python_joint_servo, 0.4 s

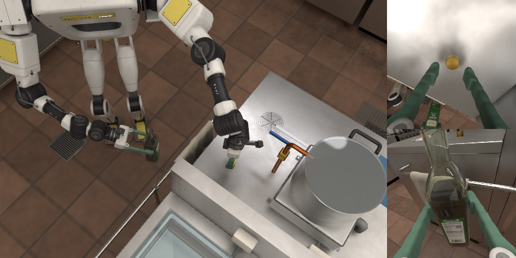R joints 60 9 -57 80 -29 -6 -152, 552 193 843, 25 92 -31, 97 -26 1, 61. L joints 126 27 -129 32 -76 34 -13, 710 521 952, 0 0 -100, 94 -34 0, 51. Torso joints 441. Camera 1295 249 2390, -46 8 -88, 13 99 2
right.servo_j([1.043, 0.148, -1.000, 1.396, -0.502, -0.104, -2.656])
right.gripper.move(0.061)
left.servo_j([2.205, 0.476, -2.252, 0.560, -1.326, 0.585, -0.227])
left.gripper.move(0.051)
torso.move(0.441)

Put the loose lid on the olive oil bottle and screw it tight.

right.servo_j([1.042, 0.151, -0.999, 1.404, -0.503, -0.107, -2.653])
right.gripper.move(0.052)
left.servo_j([2.136, 0.456, -2.281, 0.499, -1.258, 0.618, -0.221])
